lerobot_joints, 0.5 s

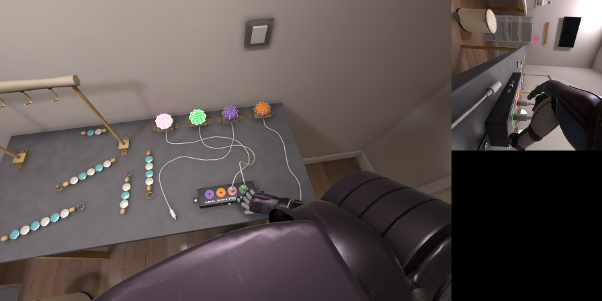R joints -41 27 -3 99 -48 34 2, 260 -177 857, 81 6 -58, 13 95 28, 47, tips 13 -1 103, 13 80 104, 5 37 63, -8 34 56, -18 33 50. Torso joints 829. Base. Head -24 62. Camera 108 -29 1532, 44 -19 -88, -40 -91 0
{"j1.pos": -40.7, "j2.pos": 26.5, "j3.pos": -2.6, "j4.pos": 99.0, "j5.pos": -48.1, "j6.pos": 33.5, "j7.pos": 2.0, "grip.pos": 58, "thumb_x.pos": 13.0, "thumb_y.pos": -1.1, "thumb_z.pos": 102.7, "index_x.pos": 12.7, "index_y.pos": 80.1, "index_z.pos": 104.2, "middle_x.pos": 4.7, "middle_y.pos": 36.9, "middle_z.pos": 62.5, "ring_x.pos": -8.4, "ring_y.pos": 33.7, "ring_z.pos": 55.7, "little_x.pos": -17.7, "little_y.pos": 33.2, "little_z.pos": 49.6, "t1.pos": 829.0, "forward.pos": 0.0, "left.pos": 0.0, "turn_left.pos": 0.0, "pan.pos": -23.9, "tilt.pos": 61.6}

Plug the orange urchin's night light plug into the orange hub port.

{"j1.pos": -46.3, "j2.pos": 25.2, "j3.pos": -2.0, "j4.pos": 105.9, "j5.pos": -41.3, "j6.pos": 23.9, "j7.pos": 13.8, "grip.pos": 60, "thumb_x.pos": 13.1, "thumb_y.pos": -0.9, "thumb_z.pos": 102.8, "index_x.pos": 12.8, "index_y.pos": 81.0, "index_z.pos": 104.2, "middle_x.pos": 4.7, "middle_y.pos": 36.9, "middle_z.pos": 62.6, "ring_x.pos": -8.4, "ring_y.pos": 33.7, "ring_z.pos": 55.7, "little_x.pos": -18.0, "little_y.pos": 33.2, "little_z.pos": 49.4, "t1.pos": 828.9, "forward.pos": 0.0, "left.pos": 0.2, "turn_left.pos": 0.0, "pan.pos": -23.9, "tilt.pos": 61.6}
